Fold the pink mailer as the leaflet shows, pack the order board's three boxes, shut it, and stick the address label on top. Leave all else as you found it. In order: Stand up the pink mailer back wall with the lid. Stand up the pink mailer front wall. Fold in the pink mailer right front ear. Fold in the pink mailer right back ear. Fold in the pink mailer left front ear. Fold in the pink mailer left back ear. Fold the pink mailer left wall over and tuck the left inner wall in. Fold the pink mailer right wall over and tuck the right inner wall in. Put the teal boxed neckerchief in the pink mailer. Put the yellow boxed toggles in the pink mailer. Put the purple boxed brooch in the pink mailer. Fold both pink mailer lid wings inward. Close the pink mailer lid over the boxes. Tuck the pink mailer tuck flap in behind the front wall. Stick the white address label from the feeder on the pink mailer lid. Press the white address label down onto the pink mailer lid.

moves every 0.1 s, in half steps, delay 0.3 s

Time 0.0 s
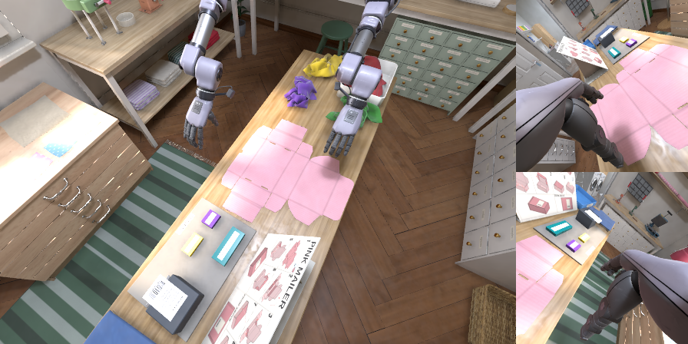C560 R450671387500600500450500413096t515488623i526605624m505606625r484606622l460602603e469578478 L567674381500600500550500587096t515512623i526395624m505394625r484394622l460398603e603598474

hold
Lm500502500
Lm500519499r501511501l500502501
Lm500544485r504542494l505524507
Lm500555462r505563467l511553495
Li500501500m500541456r503550447l512560467
Lm500517469r501522457l507538454
Lm500504487r500504479l501510466
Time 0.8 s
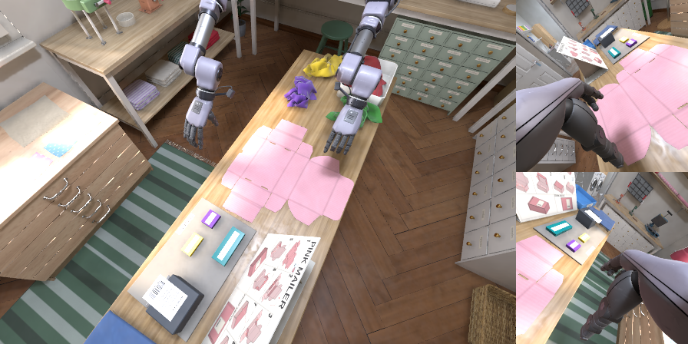C560 R450671387500600500450500413096t515488623i526605624m505606625r484606622l460602603e469578478 L567674381500600500550500587086t515512623i526395624m505428617r487424620l464413609e603598474

Li500499500m500501494r500501493l499498485
Lm500500496r500500495l500499494
Rm500498500 Lm500500497l500500496
Rm500481499r501490501l500498501
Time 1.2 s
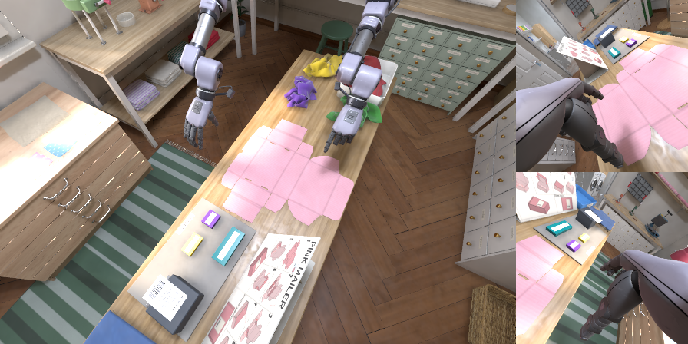C560 R450671387500600500450500413096t515488623i526605624m505606625r484606622l460602603e469578478 L567674381500600500550500587071t515512623i526396625m505456578r489461570l473463564e603598474

Rm500456485r504458494l505476507
Rm500445462r505437467l511447495
Ri500499500m500459456r503449447l512440467
Rm500483469r501478457l507462454
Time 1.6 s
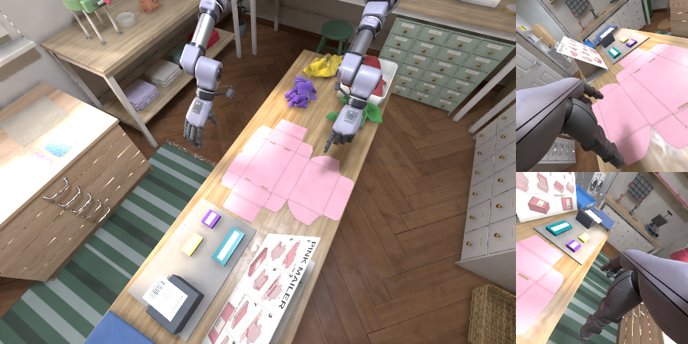C560 R450671387500600500450500413096t515488623i526605624m505594625r485599623l461600604e469578478 L567674381500600500550500587072t515512623i526395625m505456575r489460566l473462560e603598474

Rm500496487r500496479l501490466
Ri500501500m500499494r500499493l499502485
Ri500499501m500500496r500500495l500501494
R480490493488504506500t500503501i499492501m500500497l500500496 L498498496503504500500t500497501i500504501
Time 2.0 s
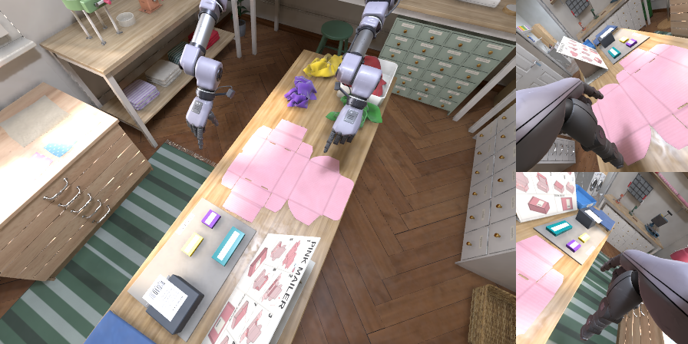C560 R450671387500600500450500413071t515488623i526604625m505544580r489540572l473536570e469578478 L567674381500600500550500587072t515512623i526395625m505456575r489460566l473462559e603598474

R447476484471508516500t500507501i499488501 L493494490506510499500t500493501i499507501
R431464482459508522500t500510501i499488500 L489490485507516498500t500490501i499509501
R432454485455506524500t500511500i499490495 L488488486507518498500t500489500i499510500
R443448490453502523500t500510498i499490491 L487486488507520500500t500490498i499510497
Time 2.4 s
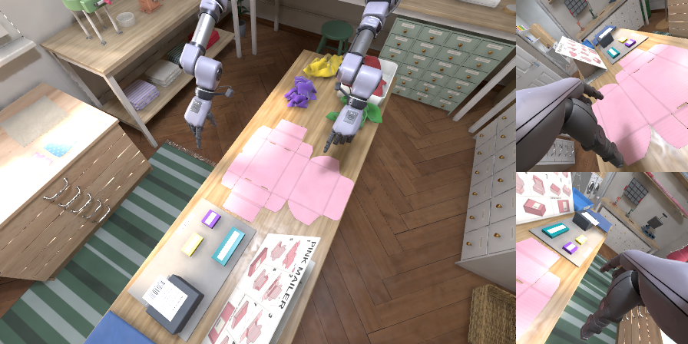C560 R447669386497600494449493414067t515489623i525599626m505544575r489540566l473538560e470579479 L567673380500600501551499586069t515511623i526398625m505456575r489460566l473462559e603598473

R455442494456498520500t500510493i500495493 L487484488507520500500t500490493i499510493
R464438501457494518500t500509491i500496493 L483482485507520500500t500491491i500507492
R474432506457488518500t500505493i500496494 L482480487506522502500t500495493i500504493
R487438511461486516500t500504493e507524545 L485480489506522502500t500496493i500504493
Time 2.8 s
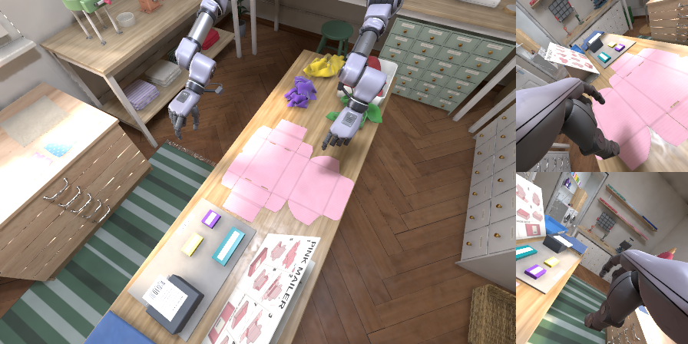C560 R431657382479589459451454426043t515505622i524583618m505544575r489540566l473538559e470587490 L564670377502600507564494577045t515495622i524414623m505456575r489460566l473462559e603598465

R498442513468484514500t500503500i500497500m500500499e514522542 L487480491503520502500t500497500i500503500m500500499
R505444516472482512500t500501499i500500499e508518543 L487482491503518502500t500499499i500501499
R511442523472478512500t500501498i500501500e501518546 L483480493504520505500t500497500i500503499
R522440528471474513500i500501499 L481476491504522505500t500490497i499510496m500500498r500499498l500500498
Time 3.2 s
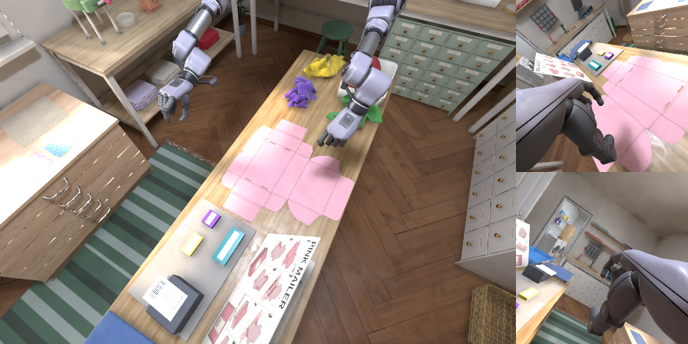C560 R428645382474573436463432437035t515512613i524579612m505544575r489540566l473538559e470591498 L561666375502599510574492566036t515488613i524419614m505456575r489460566l473462559e602597460

R534442535476468512500m500500501 L483472493504524505500t500500498i500499498m500500501r500499500l500501500
R541446539479466512500 L483470493502526507500t500499500i500500499m500500501
R549454545482464511500 L483468493500526507500t500505499i501495500r500500501l500500501
R557458551485460511500 L483466493500528507500
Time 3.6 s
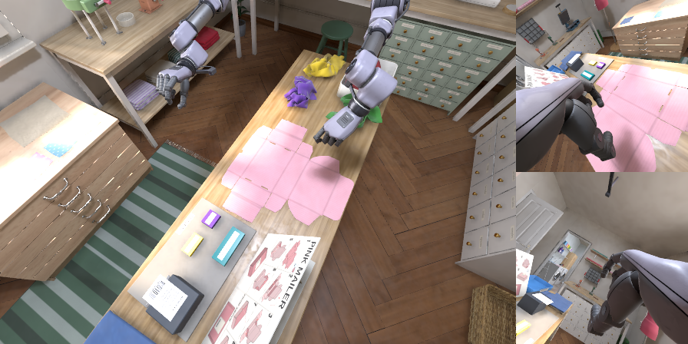C560 R432632387481556419481417447034t516513612i524579612m505544574r489540566l473538559e472595507 L557662373501599512584493554026t515482613i523426613m505456573r489460565l473462558e602596454

R560466556491458509500 L482466494501528508500
R562472560496458509500 L481462491500528510500
R563480566502458511500 L482462494499528509500
R567486571505456511500 L484460495497530510500
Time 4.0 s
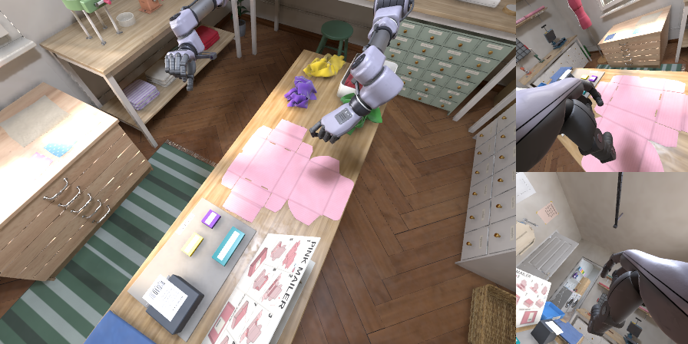C560 R446621398504545411505411456034t516513611i524579612m505544575r489540566l473538559e474599522 L553654372498599513595498533033t515486611i524421612m505456574r489459566l473462559e602593447

R563492576510458510500 L484460495496530512500
R563496580515460511500 L486458495496530512500
R561502586519460511500 L487456498496530512500
R556506590523460512500 L487456498495530514500
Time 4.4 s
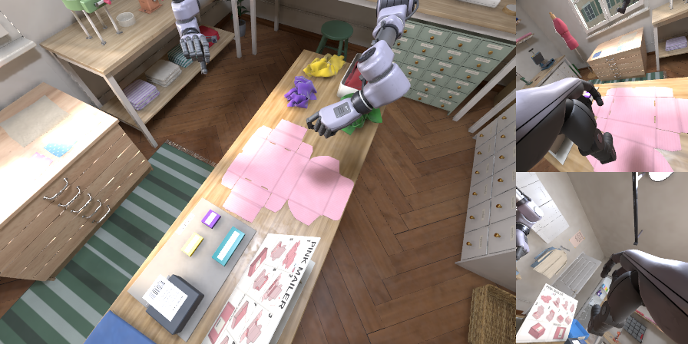C560 R459617412525548416523413457034t516513611i524579612m505544575r489540566l473538559e475599530 L549646371494599512599505514033t515487611i524421612m505456574r489459566l473462559e602591442

R550508594528462513500 L487454498494532515500
R544508596531466512500 L487454498494530515500
R538508600534468515500 L490452497492530514500
R532510595534472515500 L491454499492530514500
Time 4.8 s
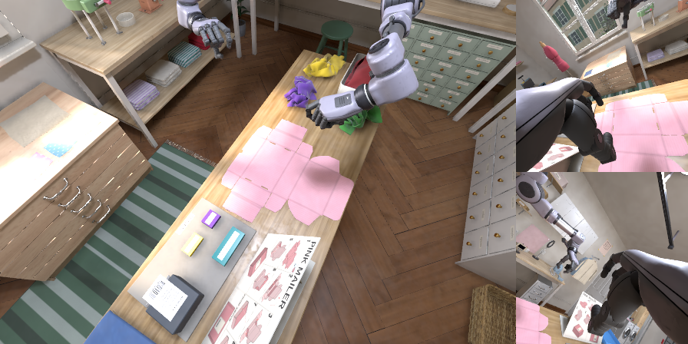C560 R472619431541563434544423454034t516513611i524579612m505544575r489540566l473538559e476599542 L546637370486599510598515490033t515487611i524421612m505456574r489459566l473462559e602589436

R518506557521484508500 L496472499496518509500
L498490499499506504500
R499500502
hold
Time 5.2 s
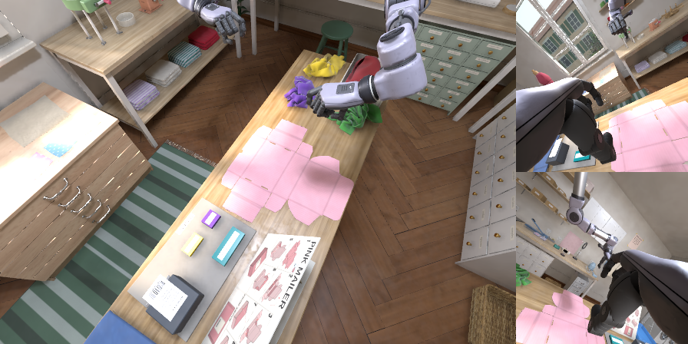C560 R480621453545580461561440448034t516513611i524579612m505544575r489540566l473538559e477597553 L543626369478597508592524468033t515487611i524421612m505456574r489459566l473462559e601585431

B501500501
B507499508
L500500500 B517498522
B530497539
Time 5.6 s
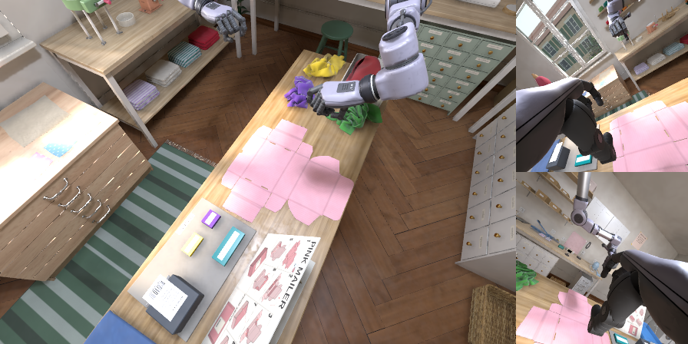C560 R480621454545581462562441448034t516513611i524579612m505544575r489540566l473538559e477597554 L543626369477597508591524467033t515487611i524421612m505456574r489459566l473462559e601585430

B541497553
B549496562
B554496568
B554496570
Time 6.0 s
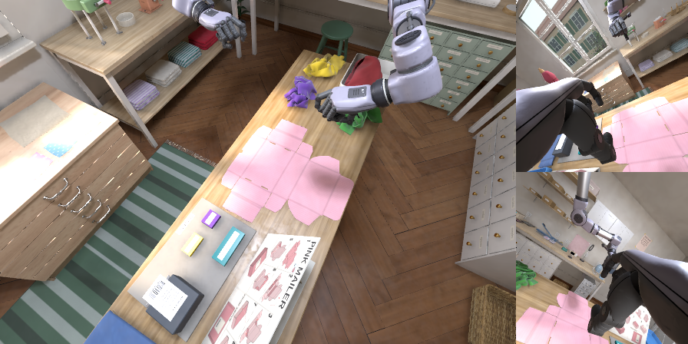C560 R480621438549581467567441455034t516513611i524579612m505544575r489540566l473538559e467597537 L552626361476597506594524477033t515487611i524421612m505456574r489459566l473462559e603585427

B552496567
B548497563
B539497551
B529497539
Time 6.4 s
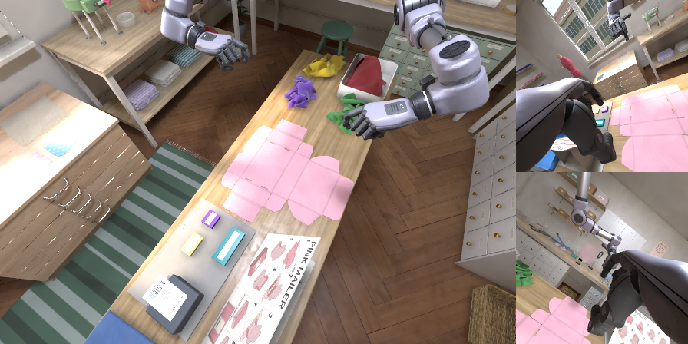C560 R484621411554581477574441468034t516513611i524579612m505544575r489540566l473538559e454597511 L568626348476597501597524495033t515487611i524421612m505456574r489459566l473462559e606585423

B517498522
hold
hold
hold
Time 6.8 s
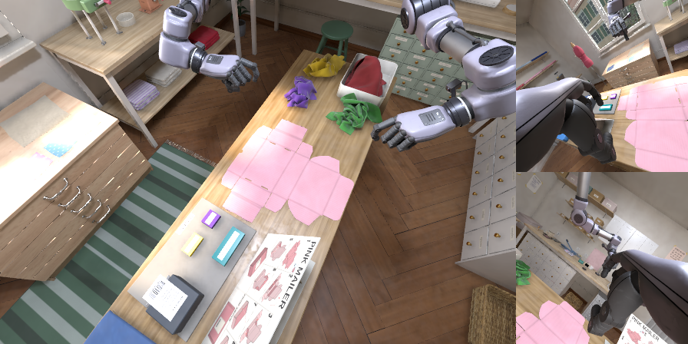C560 R490621390557581484578441479034t516513611i524579612m505544575r489540566l473538559e446597482 L583626340476597498597525509033t515487611i524421612m505456574r489459566l473462559e610585420

R500500500
hold
hold
L500502500
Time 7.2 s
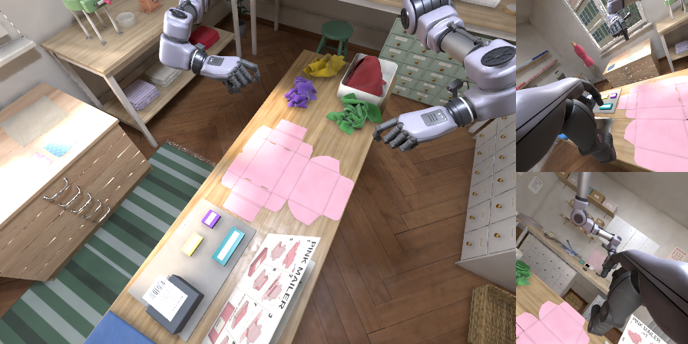C560 R490621390557581485578441479034t516513611i524579612m505544575r489540566l473538559e446597480 L583626340476597498597524509033t515487611i524421612m505456574r489459566l473462559e611585420

R500506500e500506500 L500506500e500506500
R500514500e500514500 L500514500e500514500
R500524500e500524500 L500522500e500524500
R500530500e500532500 L500530500e500532500
R500538500e500538500 L500538500e500538500
R500544500e500540500 L500544500e498542499
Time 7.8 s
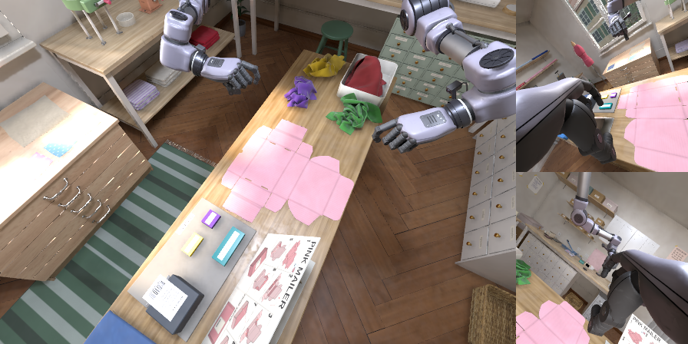C560 R490623390557581485578441479034t516513611i524579612m505544575r489540566l473538559e446598480 L583628340476597498597524509033t515487611i524421612m505456574r489459566l473462559e610586420

R500550500e503542500 L500550500e497542500
R500550500e503542500 L500550500e497542500
R500544500e500542500 L500544500e500542500
R500540500e500542500 L500540500e500542500
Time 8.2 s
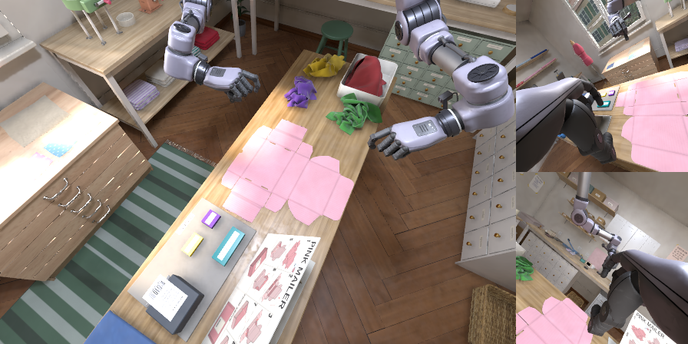C560 R490631390557581485578441479034t516513611i524579612m505544575r489540566l473538559e446606480 L583636340476597498597524509033t515487611i524421612m505456574r489459566l473462559e610594419

R500542500e500542500 L500542500e500542500
R500540500e500540500 L500540500e500540500
R500540500e500540500 L500540500e500540500
R500538500e500540500 L500538500e500540500
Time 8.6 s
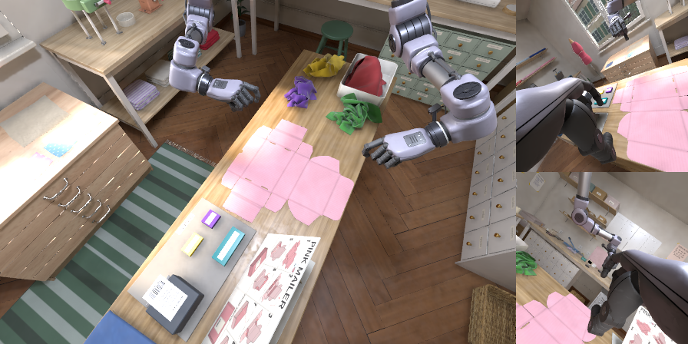C560 R491641390557581485578441479034t516513611i524579612m505544575r489540566l473538559e446615480 L583646340476597498597524509033t515487611i524421612m505456574r489459566l473462559e610603419

R500538500e500540500 L500538500e500540500
R500542500e500540500 L500542500e500542500
R500542500e500540500 L500540500e500540500
R500540500e500542500 L500540500e500542500
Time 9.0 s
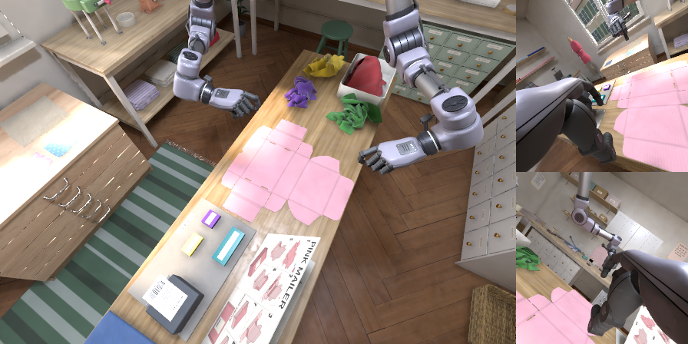C560 R491650390557581485578441479034t516513611i524579612m505544575r489540566l473538559e446624480 L583655340476597498597524509033t515487611i524421612m505456574r489459566l473462559e610612419

R500540500e500540500 L500540500e500540500
R500542500e500542500 L500542500e500542500
R500538500e500542500 L500540500e500542500
R500540500e500542500 L500542500e500542500
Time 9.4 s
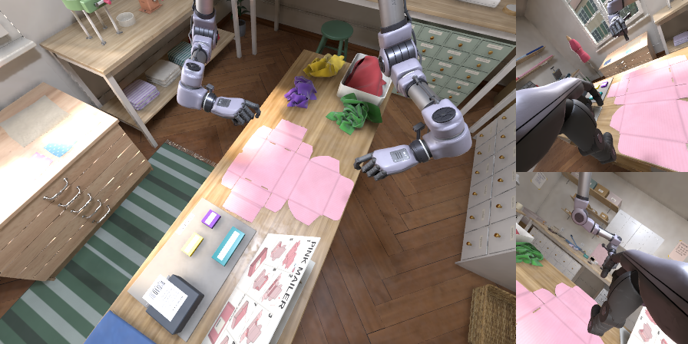C560 R491659390557581485578441479034t516513611i524579612m505544575r489540566l473538559e446633480 L583664340476597498597524509033t515487611i524421612m505456574r489459566l473462559e610621419

R500540500e500542500 L500540500e500542500
R500542500e500542500 L500540500e500542500
R500542500e500542500 L500542500e500542500
R500542500e500542500 L500542500e500542500
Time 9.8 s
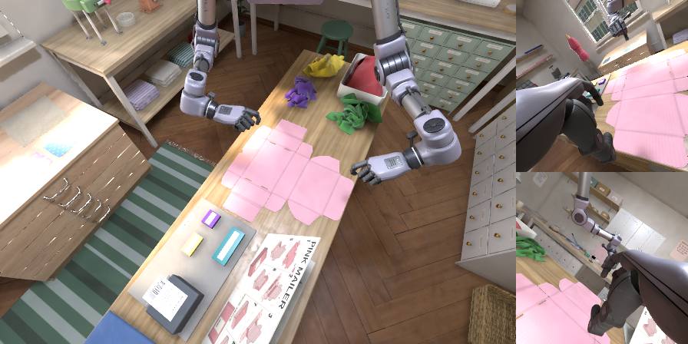C560 R491668390557581485578441479034t516513611i524579612m505544575r489540566l473538559e446642480 L583673340476597498597524509033t515487611i524421612m505456574r489459566l473462559e610630419

R500542500e500542500 L500542500e500542500
R500544500e500542500 L500542500e500542500
R500542500e500542500 L500542500e500542500
R500540500e500542500 L500542500e500542500
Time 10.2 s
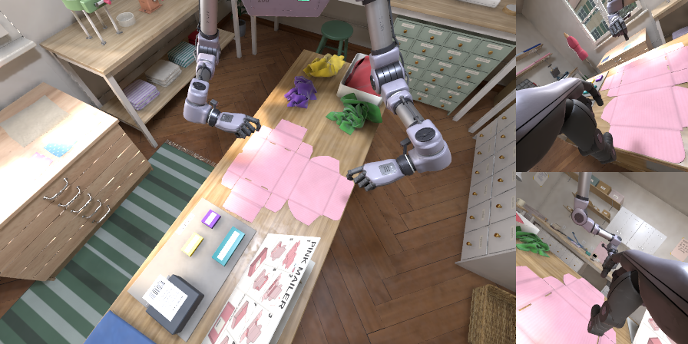C560 R491678390557581485578441479034t516513611i524579612m505544575r489540566l473538559e446653480 L583683340476597498597524509033t515487611i524421612m505456574r489459566l473462559e610641419

R500540500e500540500 L500540500e500542500
R500542500e500540500 L500540500e500540500
R500538500e497540500 L500536500e502540501
R500530500e494540501 L500530500e504540501
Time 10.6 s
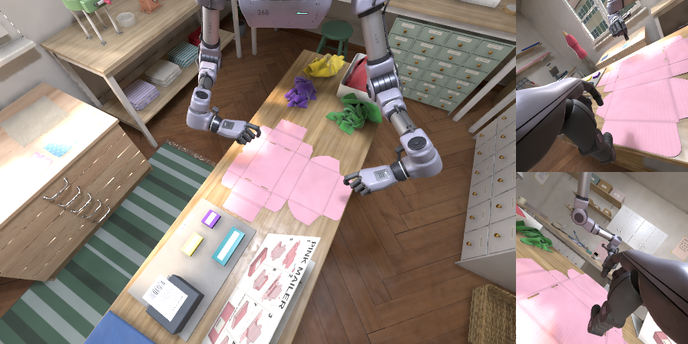C560 R491686390557581485578441479034t516513611i524579612m505544575r489540566l473538559e446660480 L583691340476597498597524509033t515487611i524421612m505456574r489459566l473462559e610648419

R500520500e494532501 L500522500e504532501
R500512500e497518500 L500514500e502518501
hold
R500502500
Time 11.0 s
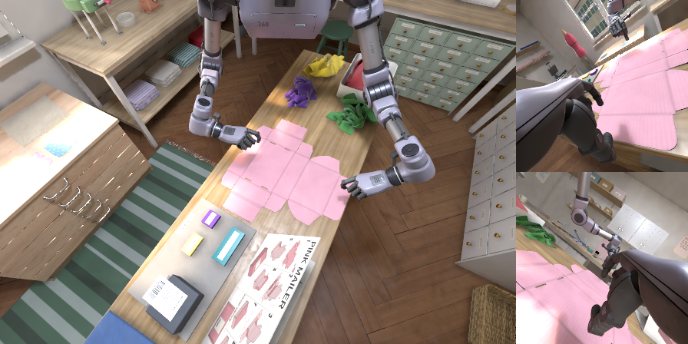C560 R491694390557581485578441479034t516513611i524579612m505544575r489540566l473538559e446671480 L583699340476597498597524509033t515487611i524421612m505456574r489459566l473462559e611659420

hold
hold
R498542499 L498516499
R497578498 L498530499
R498576499 L497534498
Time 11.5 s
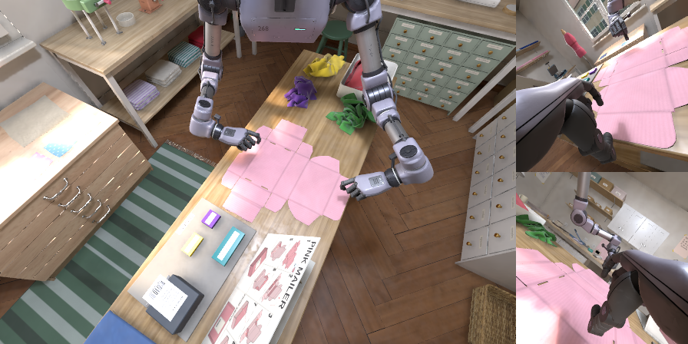C560 R491695390557581485578441479034t516513611i524579612m505544575r489540566l473538559e446671480 L583700340476597498597524509033t515487611i524421612m505456574r489459566l473462559e611659420

R498558499 L497536498
R498544499 L497536498
R500534500 L496534499
R502526501 L498520499
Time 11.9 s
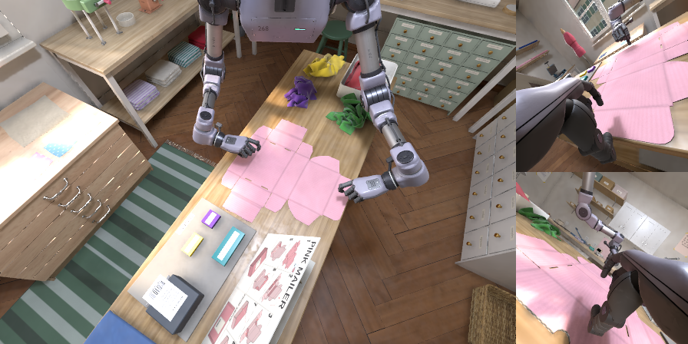C560 R490709390557581485578441479034t516513611i524579612m505544575r489540566l473538559e448672478 L583706340476597498597524509033t515487611i524421612m505456574r489459566l473462559e609660419

hold
Rt498494500
Rt497493500
Rt497492500
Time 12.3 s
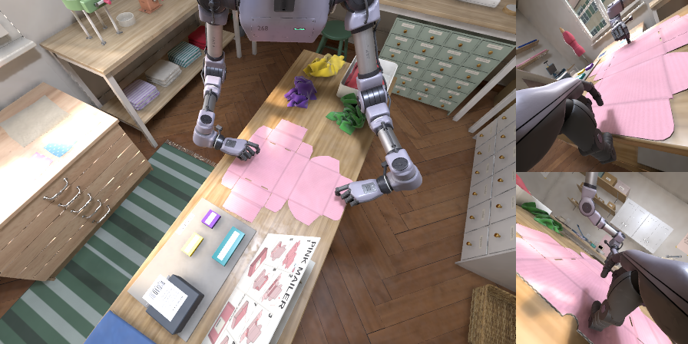C560 R489712389555582485579443478028t517518611i524579612m505544575r489540566l473538559e450672478 L582712339475597498597525509033t515487611i524421612m505456574r489459566l473462559e606660418

Rt497491500
Rt497490500 L504498501
L506498502
Rt497490500
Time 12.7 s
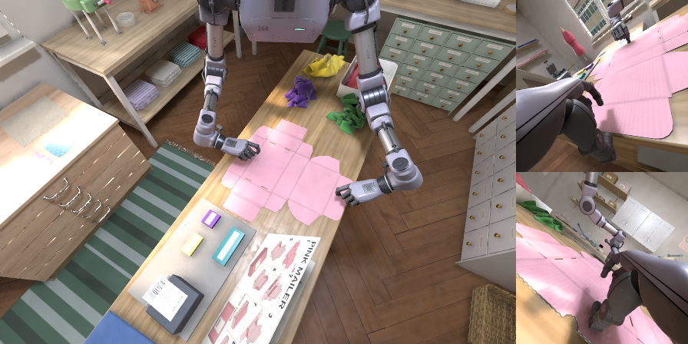C560 R489712389554583485580444478029t517517611i524579612m505544575r489540566l473538559e450672478 L582712339476597498597524509033t515487611i524421612m505456574r489459566l473462559e606660418

Rt496490500 L502500501
Rt496489499
hold
Rt496489499 L499508502
L492520504
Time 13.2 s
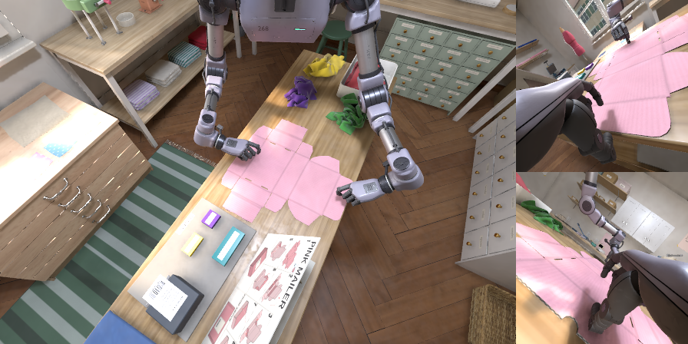C560 R490712389554583485580444478031t516516611i524579612m505544575r489540566l473538559e451673478 L583712339476597498597524509033t515487611i524421612m505456574r489459566l473462559e606660418

L489526505
Rt496489499 L491520506
L491510506
Rt496489498 L491504506
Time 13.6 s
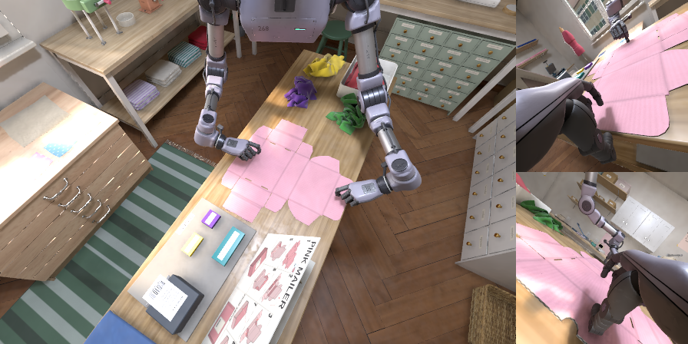C560 R490712389554583485580444478032t516515611i524579612m505544575r489540566l473538559e451673478 L582714340476597498597524509033t515487611i524421612m505456574r489459566l473462559e605661418

Rt497490498 L491504506
L491506506
L491506506
hold
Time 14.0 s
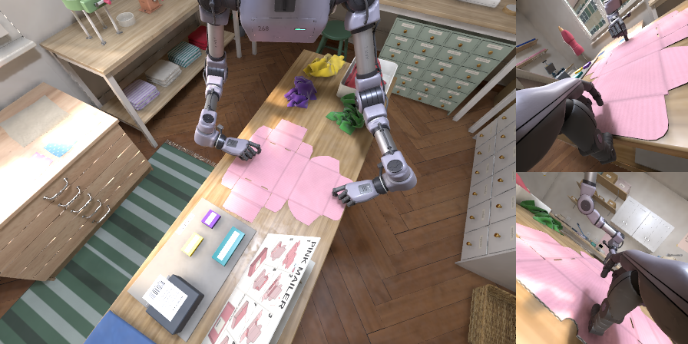C560 R490712389554583485580444478033t516514611i524579612m505544575r489540566l473538559e451673478 L580716341476597498597524509033t515487611i524421612m505456574r489459566l473462559e604662419

hold
L495500504500500507500
L496494505499500512500
Rt496491498 L498490503501500513500t502498500
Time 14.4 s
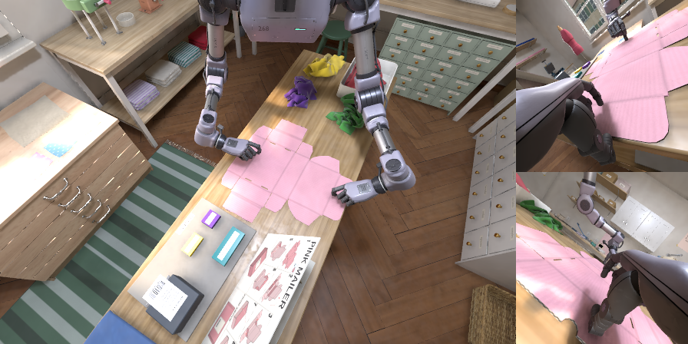C560 R490712389554583485580444477033t516514611i524579612m505544575r489540566l473538559e451673478 L580716341477597498597523509034t514487611i524421612m505456574r489459566l473462559e603662419

L499484502499500514500
L499472502498500523500
L499458504498500530500t503497499
L495442506498500533500
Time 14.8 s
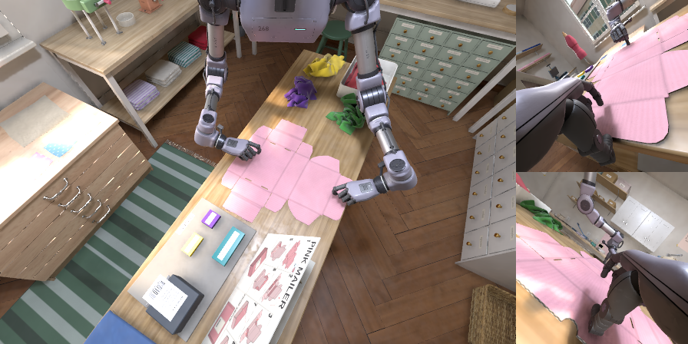C560 R490712389554583485580444477033t516514611i524579612m505544575r489540566l473538559e451673478 L580715341470595497595530508035t514488612i524421612m505456574r489459566l473462559e605661419

Rt496491499 L490434510498500533500t503496499
L481434513500500527500
L473436517499500522500
L470436518500500517500t503496499
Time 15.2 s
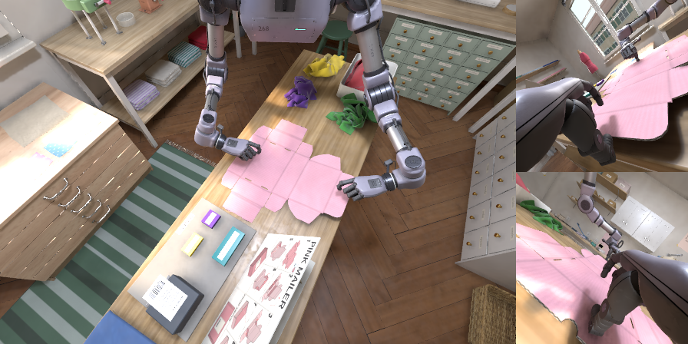C560 R490712389554583485580444477033t516513611i524579612m505544575r489540566l473538559e451673478 L580704342452587495587549507035t514488612i524421612m505456574r489459566l473462559e612659420

L473442517501500516500
L478466513501500513500
Lt504497500
L489502505
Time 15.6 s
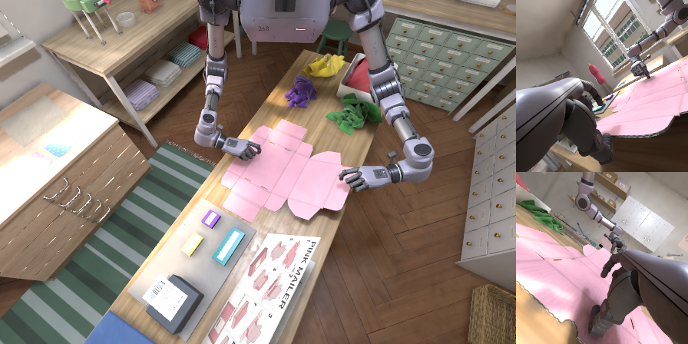C560 R490712389553583485580444477034t515513611i524579612m505544575r489540566l473538559e451673478 L576690344441580495580559506034t514487611i524421612m505456574r489459566l473462559e618657424

hold
L488498506t505498501
L474476516500500507500
L458452524500498510500
L450440531501498513500t504498502
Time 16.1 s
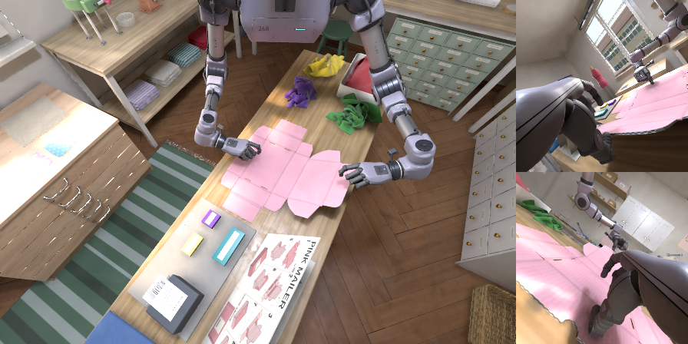C560 R490712389553583485580444477034t515513611i524579612m505544575r489540566l473538559e451673478 L575686345438579495578562506033t515486610i524421612m505456574r489459566l473462559e620657426

L449438532501500513500
L445440531500500510500
L442440532500500507500
L440444535500500507500t499500500
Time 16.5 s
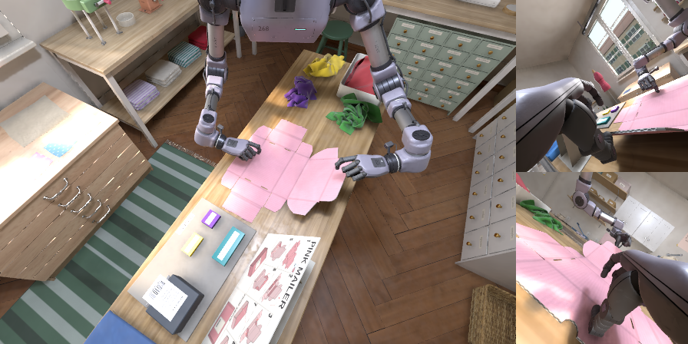C560 R490712389553583485580444477033t515513611i524579612m505544575r489540566l473538559e451673478 L567675350434575494575566506032t518486611i524421612m505456574r489459566l473462559e623657432

L438446537
L437452538499500504500t498500500
Rt497491499 L438462537
Rt497491499 L436464537
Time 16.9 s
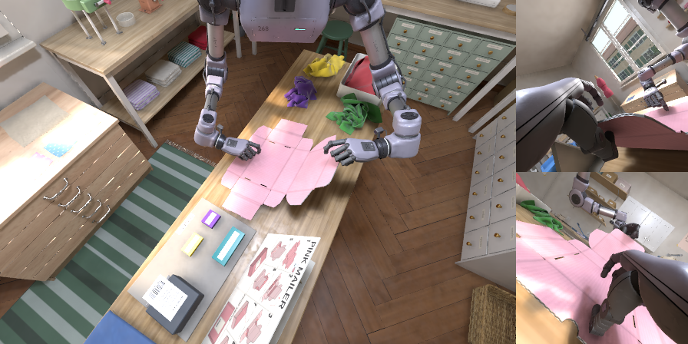C560 R490712389553583485580444477033t515514611i524579612m505544575r489540566l473538559e451673478 L556664356431572494572569506032t518485612i524421612m505456574r489459566l473462559e623658435

L434464536t500498499
Rt498491499 L442470532t500497499
L451478526501500498500m500501499
L455482524t501496498
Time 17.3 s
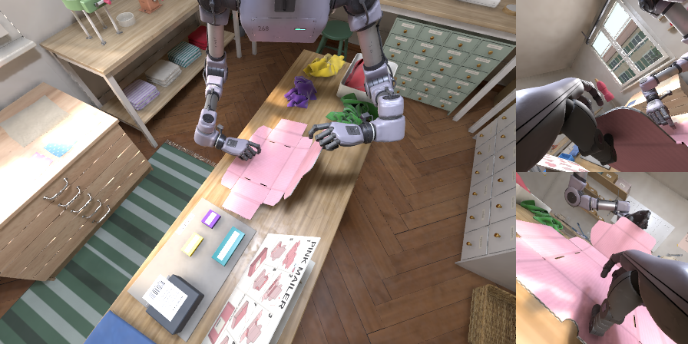C560 R490712389553583485580444478033t515514611i524579612m505544575r489540566l473538559e451673478 L543655364430571494571570506035t515489612i524421612m505456575r489459566l473462559e616663439

L457482521t502495498
L475490511502500501500m500502498
Lt503494497
L498502499
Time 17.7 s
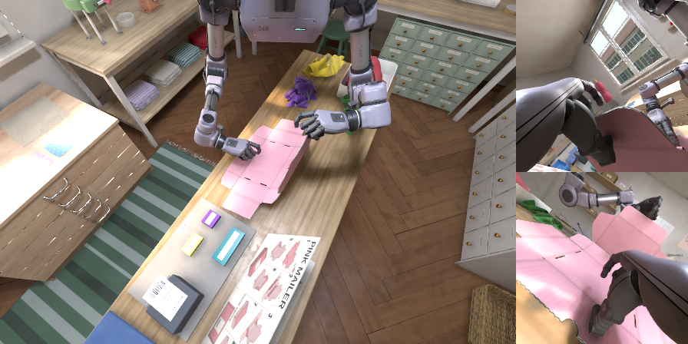C560 R490712389553583485580444478033t515514611i524579612m505544575r489540566l473538559e451673478 L532649370431572494572569505036t514489612i524421612m505455576r489459566l473462559e601670440

Lt503493497m500503497
Rt498491499 L498502499504498505500
L504500495514490515500t504493497
L509498491523482527500m500504497
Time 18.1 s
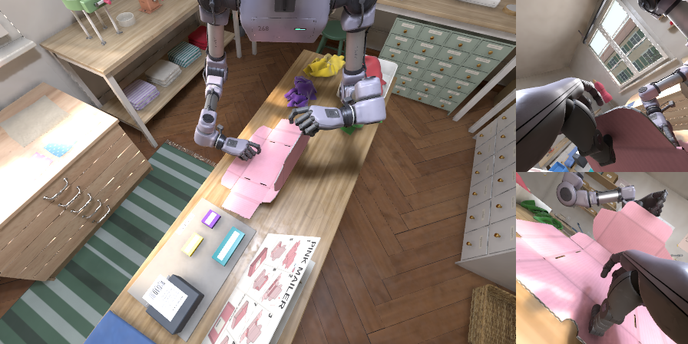C560 R490712389553583485580444478033t515514611i524579612m505544575r489540566l473538559e451673478 L529647372431573494572569505036t514489612i524421612m505455576r489459566l473462559e595671441

L511498488528478533500
L511498488530476534500t505492496m500504497
L511498491530476534500m500503496
L511498491528476536500
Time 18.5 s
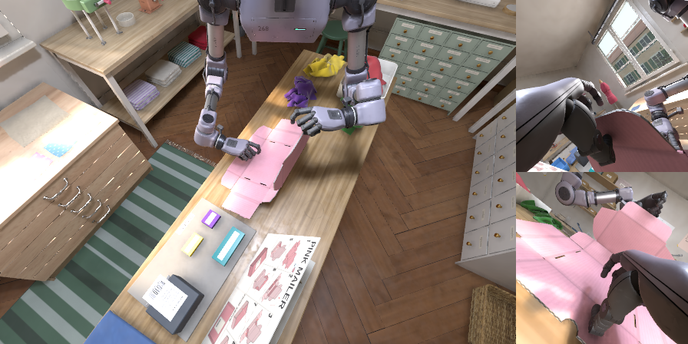C560 R490712389553583485580444478033t515514611i524579612m505544575r489540566l473538559e451673478 L530647371426567494565574515035t514488612i524421612m505456575r489459566l473462559e600671444

L510498493528476536500t505493497
L510500493530476534500
L510500493528476533500
L510506493528478530500
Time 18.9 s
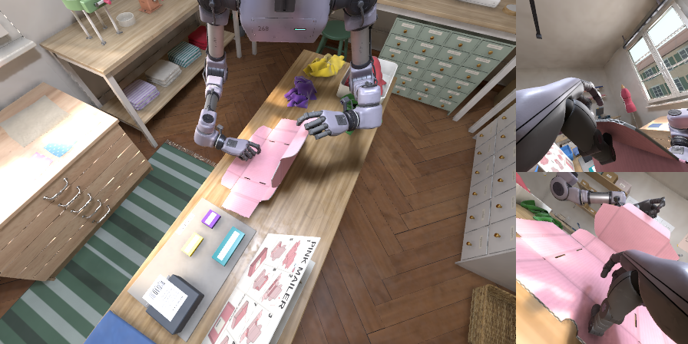C560 R490712389553583485580444478033t516514611i524579612m505544575r489540566l473538559e451673478 L532645369413548493542582540033t515486610i524421612m505457574r489459566l473462559e607669453

L508542493524482515500t503494499
L505584494517490497500m500502498
L502608494511494485500t501497500
L504614495507496480500t499501501m500498502
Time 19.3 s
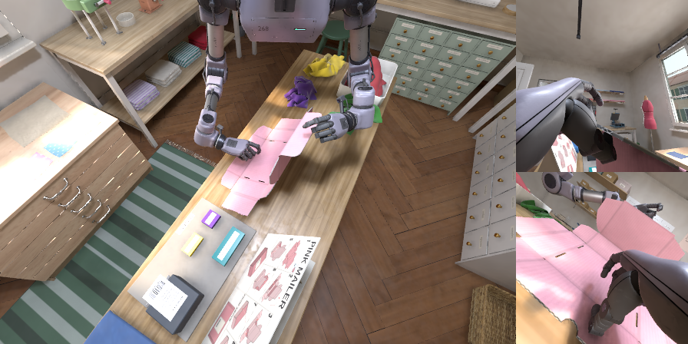C560 R490712389553583485580444478033t515514611i524579612m505544575r489540566l473538559e451673478 L534643367406530485515578561032t516486610i524421612m505457573r489459566l473462559e606669463

L505620494504498478500t499503502m500498503
L509620491503500475500t499504502
L513612489502502477500t499506502m500499501
L514608491500502480500t499506502
